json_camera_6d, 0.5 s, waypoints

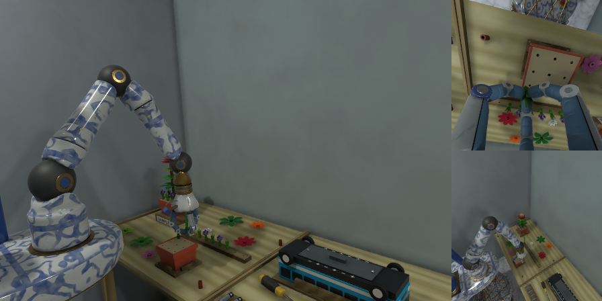R -129 286 1116, 8 98 19, -45 -13 88, 7, tips 0 -12 132, 10 5 133, -10 5 133. Base. Camera 599, -6 -98 -18
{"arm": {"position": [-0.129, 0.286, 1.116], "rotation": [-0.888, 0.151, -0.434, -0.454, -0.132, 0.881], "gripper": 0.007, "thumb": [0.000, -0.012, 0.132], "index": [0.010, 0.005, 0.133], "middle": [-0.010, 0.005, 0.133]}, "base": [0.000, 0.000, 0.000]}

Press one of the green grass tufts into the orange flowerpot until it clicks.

{"arm": {"position": [-0.150, 0.306, 1.112], "rotation": [-0.887, 0.144, -0.439, -0.457, -0.131, 0.880], "gripper": 0.000, "thumb": [0.000, -0.008, 0.130], "index": [0.003, 0.002, 0.128], "middle": [-0.003, 0.002, 0.128]}, "base": [0.000, 0.000, 0.000]}
